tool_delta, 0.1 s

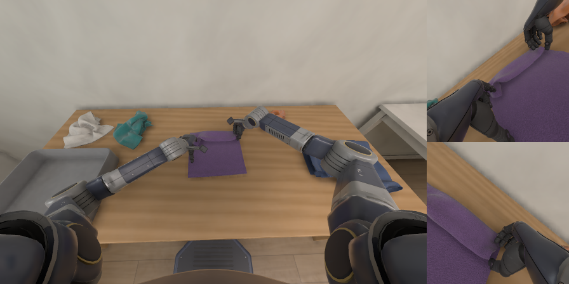R 131 600 520, -8 99 -10, -15 9 99, 34, tips 15 22 124, 21 72 125, 4 72 125, -13 72 122, -28 74 109. L -97 589 412, 9 99 10, -9 11 -99, 72, tips 15 13 123, 16 -105 124, 6 -44 75, -10 -40 68, -21 -38 61. Base. Head 0 52. Camera 1426, 0 79 62, 100 0 0

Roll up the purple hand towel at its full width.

R499499503501500500501t500500500i500500501m500502501r500500500l500500500 L500500500500500500499t500500500i500500500m500500500r500499498l500500499 E501500
